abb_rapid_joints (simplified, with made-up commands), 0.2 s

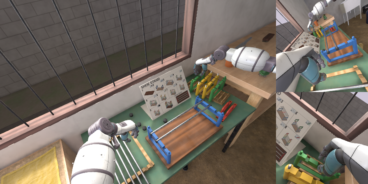R joints 60 46 -46 70 59 -50 2, 852 -432 152, 3 1 -100, 98 19 3, 19, tips 22 38 153, 34 77 155, 9 78 155. L joints 60 61 -58 90 105 -60 -61, 655 339 171, 2 -4 -100, -27 96 -4, 18, tips 21 -39 153, 34 -77 155, 9 -77 154. Torso joints 542. Base. Camera 211 444 918, 68 -30 -67, -51 -85 -13
T_ROB_R: MoveAbsJ [60.2,46.5,-46.0,69.8,59.5,-50.5,1.8], v10, fine, tool0;
T_ROB_R: g_MoveTo 19.2;
T_ROB_R: Set_thumb [21.6,38.1,153.4];
T_ROB_R: Set_index [33.6,77.5,155.1];
T_ROB_R: Set_middle [9.1,78.1,154.9];
T_ROB_L: MoveAbsJ [60.1,60.9,-58.0,89.9,104.6,-60.2,-61.4], v10, fine, tool0;
T_ROB_L: g_MoveTo 18.4;
T_ROB_L: Set_thumb [21.4,-38.6,153.1];
T_ROB_L: Set_index [33.6,-77.5,154.7];
T_ROB_L: Set_middle [9.2,-77.3,154.4];
Set_torso [541.5];
Set_base [0.0,0.0,0.0];

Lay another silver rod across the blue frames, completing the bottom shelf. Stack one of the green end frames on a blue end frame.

T_ROB_R: MoveAbsJ [60.1,46.4,-46.0,69.6,59.6,-50.4,1.6], v20, fine, tool0;
T_ROB_R: g_MoveTo 19.1;
T_ROB_R: Set_thumb [21.7,38.5,152.7];
T_ROB_R: Set_index [33.6,77.9,154.7];
T_ROB_R: Set_middle [9.1,78.0,155.0];
T_ROB_L: MoveAbsJ [59.8,57.0,-58.5,80.7,107.3,-66.7,-76.0], v300, fine, tool0;
T_ROB_L: Set_thumb [21.3,-38.8,153.1];
T_ROB_L: Set_index [33.6,-77.4,154.7];
T_ROB_L: Set_middle [9.2,-77.6,154.1];
Set_torso [542.3];
Set_base [-0.1,0.1,0.0];
